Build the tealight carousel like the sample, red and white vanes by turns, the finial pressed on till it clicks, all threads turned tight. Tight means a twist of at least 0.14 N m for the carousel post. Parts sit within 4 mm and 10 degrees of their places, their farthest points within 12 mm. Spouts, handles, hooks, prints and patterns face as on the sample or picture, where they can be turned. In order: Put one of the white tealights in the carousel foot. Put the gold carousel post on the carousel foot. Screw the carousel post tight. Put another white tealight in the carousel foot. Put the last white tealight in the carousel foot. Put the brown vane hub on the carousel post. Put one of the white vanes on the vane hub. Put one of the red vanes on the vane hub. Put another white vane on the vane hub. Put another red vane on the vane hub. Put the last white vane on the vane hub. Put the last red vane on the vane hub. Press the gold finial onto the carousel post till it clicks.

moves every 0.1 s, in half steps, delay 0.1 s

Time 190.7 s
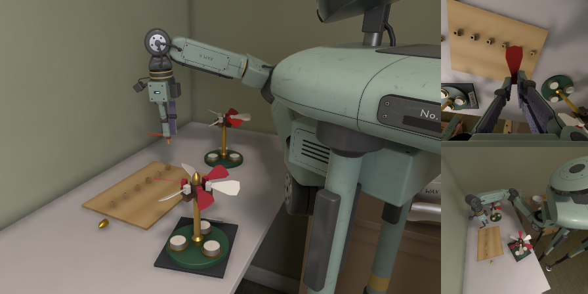C523 R468580482505600500520499598010e550551483

R580470591501482497500e566480489
R581470592501482497500e564478486
R581472592502484499500e555490490
R581478592502484499500e549496491
R572488583500486500500e540494490
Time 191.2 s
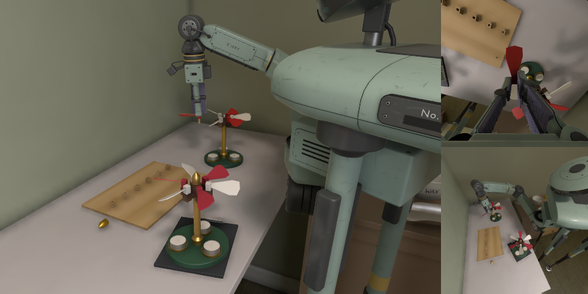C523 R490573505506600501505499600010e565548481

R565496573501490497500e533496491
R543510550502494499500e523502498
R522518527
R508514512
R501506502
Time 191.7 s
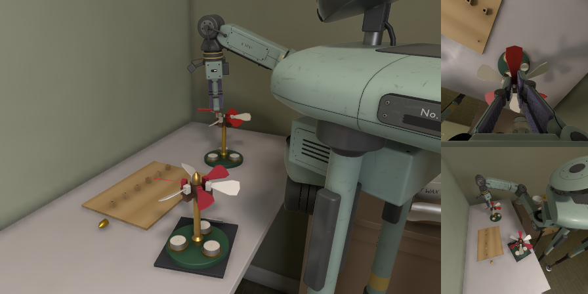C523 R500574517506600502500498600010e571549480

hold
hold
R498504496500494500500
R497506495501488502500
R498510496501490502500
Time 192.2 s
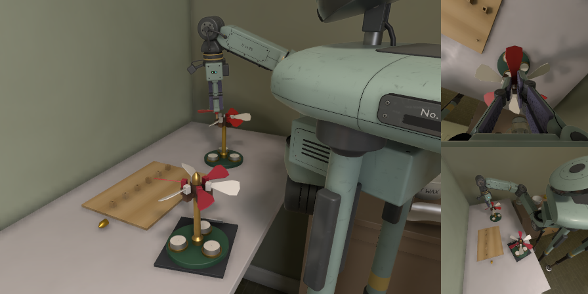C523 R500575516506600502496498600010e571549480

R499510498
R500510500498502501500
R501510502498504501500
R501512502500506500500
R501514502500506500500
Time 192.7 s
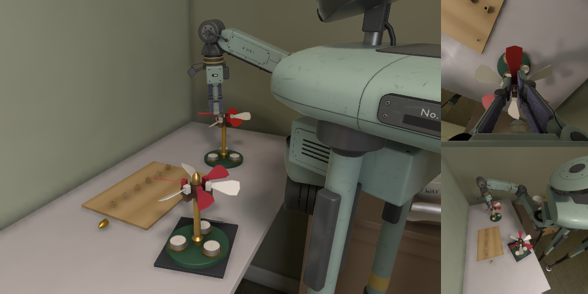C523 R500578516505600502497498600010e572551481

R501514502500506500500
R501514502500504500500
R499514503
R499510503500502500500
R498504501
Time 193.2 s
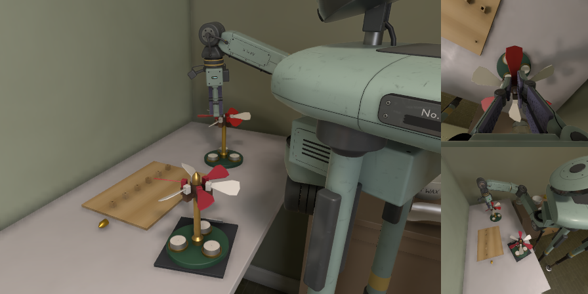C523 R500579516505600502500498600010e573551481

R500500500
R500498500
hold
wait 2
R500500500500500500510
R500500500500500500505
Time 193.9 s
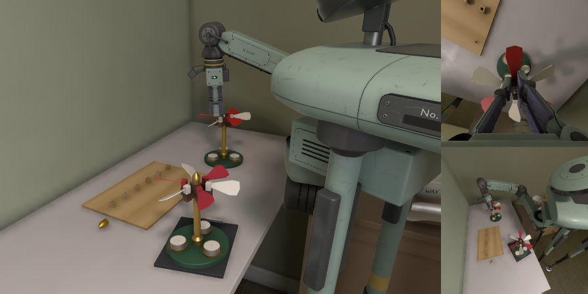C523 R500579516505600502500498600012e573551481

hold
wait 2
R500492500
R500484500
hold
R500494500
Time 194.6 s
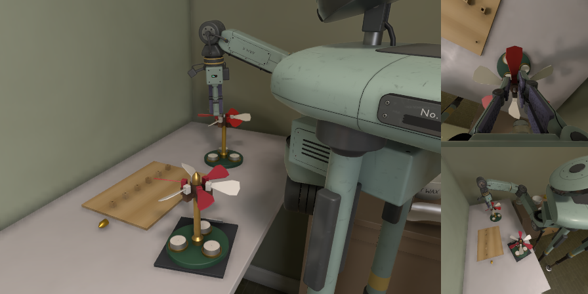C523 R500577516505600502500498600016e572550480

hold
R500500500
R500500500500500500485
hold
hold
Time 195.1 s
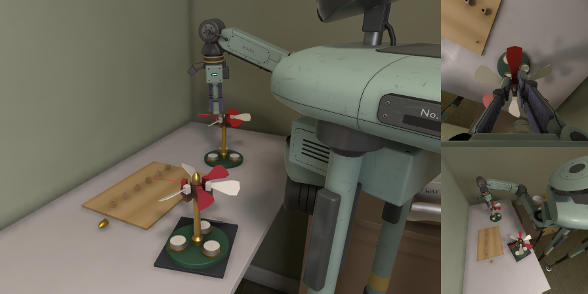C523 R500577517505600502500498600008e572550480

hold
hold
R498504501
R496508500
R496510500
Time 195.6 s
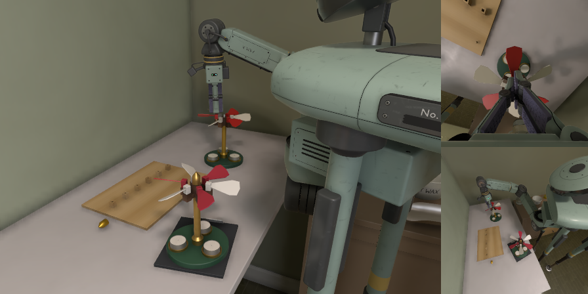C523 R499577517505600502500498600000e572550481

R498508501
R500508500
R500510500
R501514502
R501518502
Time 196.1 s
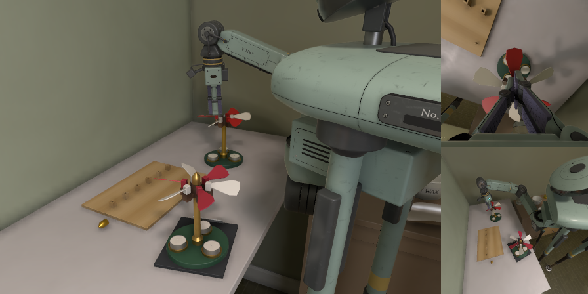C523 R499579516505600502500498600000e572551481

R501520502
R501520502
R502522504
R500528504
R499502503500500500500
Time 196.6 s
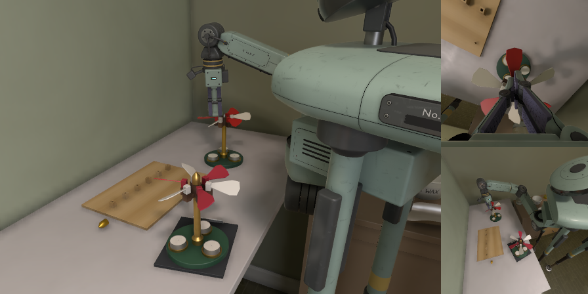C523 R499579516505600503500497600000e572552481

R501502502
R500502500500500500500
hold
hold
R501504502
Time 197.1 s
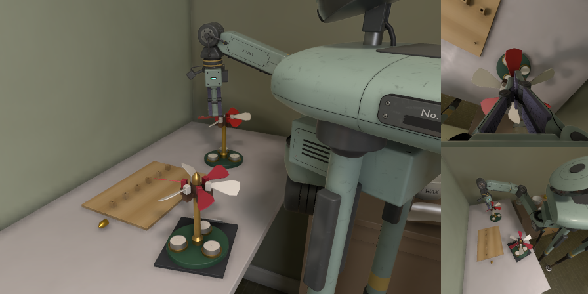C523 R499579516505600503500497600000e572551481

R503502501499500498530
R503496501
R500486500
R488474484500498500500
R473468462500496500500
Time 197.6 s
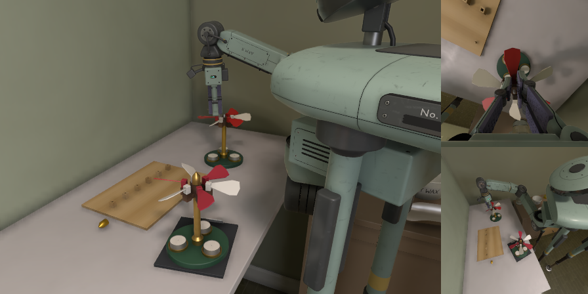C523 R498577516505600502500498600019e571550481

R453482433500488500500
R436504411500476500500
R428522399500468500500
R429532396500466500500
R428536394499464498500
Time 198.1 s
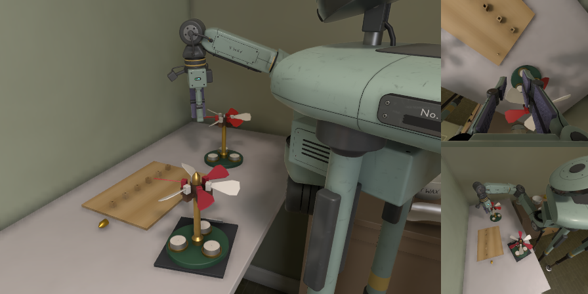C523 R481579491505600504476497597030e563548481

R427538397499464498500
R425538396499464498500
R427538397500464500500
R427538397500464500500
R431538400499466498500
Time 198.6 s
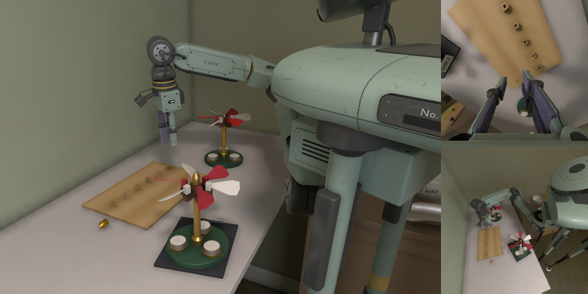C523 R463588467505600506448497586030e545550483

R428538399499464498500
R428538399499464498500
R427538397499464498500
R427538397499464498500
R428538399500466500500
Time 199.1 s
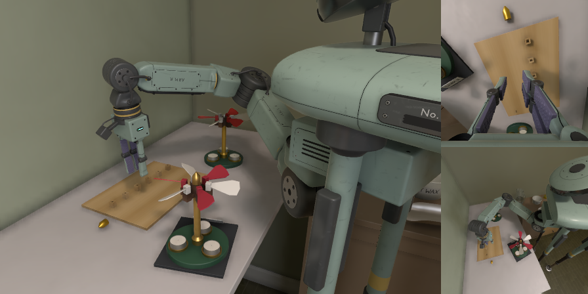C523 R442599437506599508422499562030e519552478

R431542400500466500500
R437546408499472498500
R443546421500478500500
R458540444498488501500
R477532471
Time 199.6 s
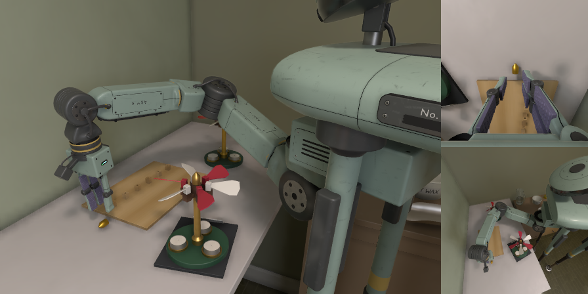C523 R429609418506599510411501546030e497557466

R491520491
hold
R500500500
hold
hold
R501508502
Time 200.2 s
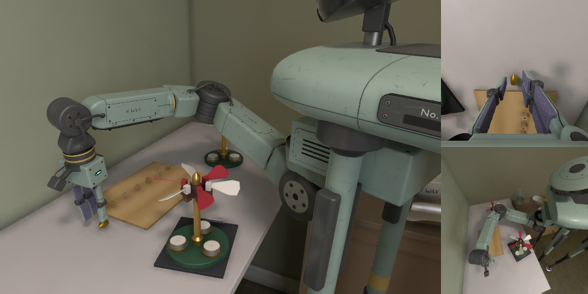C523 R428612416505599509411500546030e495558466

R504516503
R504524503
R504526503
R504526503
R503522501
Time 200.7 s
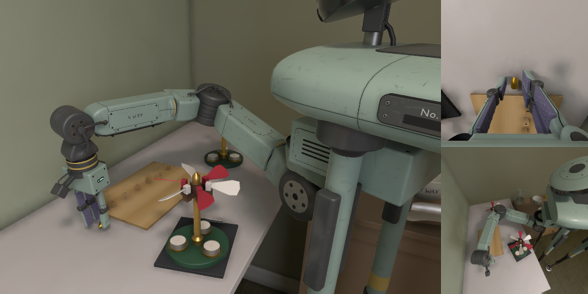C523 R429618417505599509411500546030e496560468

R501514502
hold
hold
hold
R500500500500500500470
hold
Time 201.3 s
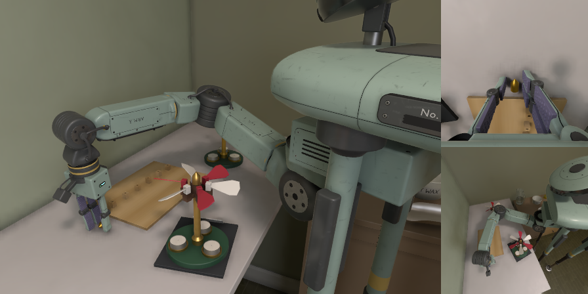C523 R429619417505599509411500546028e496561468

hold
hold
hold
hold
hold
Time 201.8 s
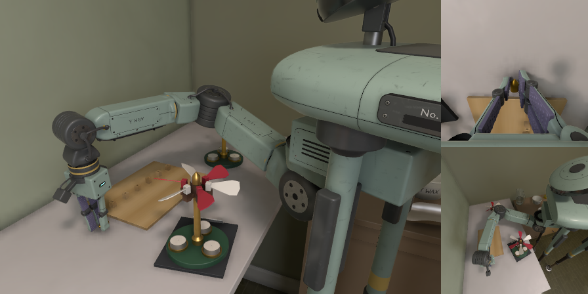C523 R429619417505599509411500546016e496561468

hold
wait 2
R500498500
R500492500
R500482500
R500470500
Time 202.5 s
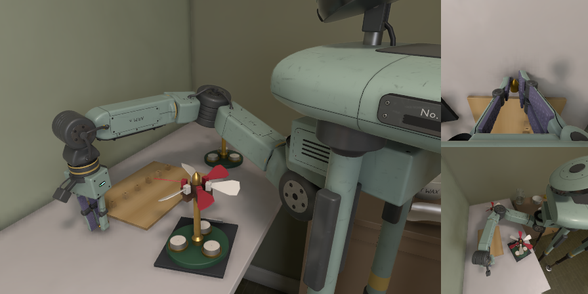C523 R429618417505599509411500546015e496561468

R500458500
R500448500
R500448500
R500458500
R499474498
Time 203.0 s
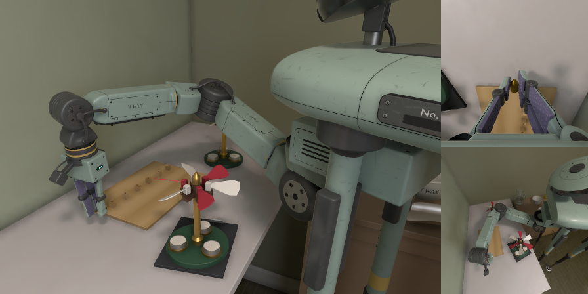C523 R429606417505599509411500546015e497555466

R500488500
R500496500
hold
hold
R511502510499500503500
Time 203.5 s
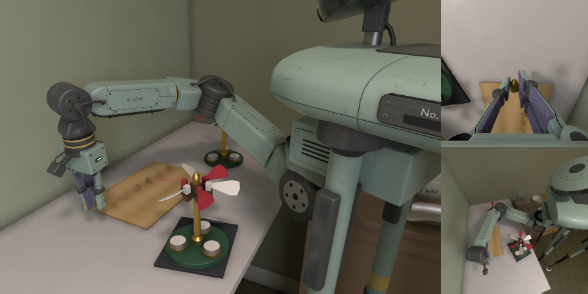C523 R429604417505599509411500546015e497554466

R524504524493504510500
R538506538477516531500e598536582
R543508544458526551500
R547508549445532561500
R548506546440532561500
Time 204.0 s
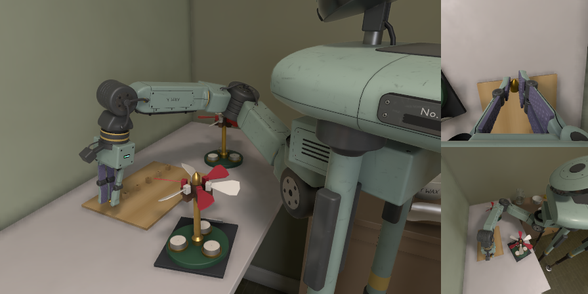C523 R438606426473595486422487561015e526567485

R547508544437530558500
R546510542435526555500
R541518540434522548500
R538524538439518544500
R528530527457512531500e597646428
